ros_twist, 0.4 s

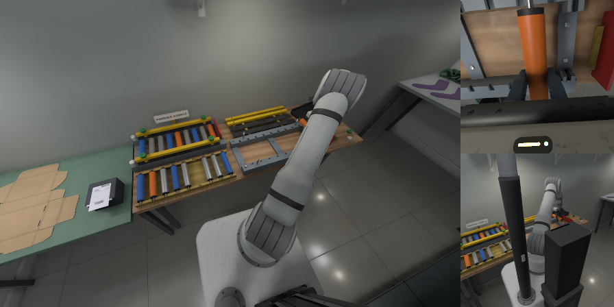R 500 -491 117, 0 1 -100, 6 -100 -1, 31. Base. Camera -4 129 740, 59 -17 -79, -28 -96 0

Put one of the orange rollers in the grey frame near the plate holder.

twist: {linear: {x: 0.004, y: -0.069, z: -0.097}, angular: {x: 0.00, y: 0.00, z: 0.00}}
gripper: {position: 0.021}
cmd_vel: {linear: {x: 0.000, y: 0.000}, angular: {z: 0.000}}
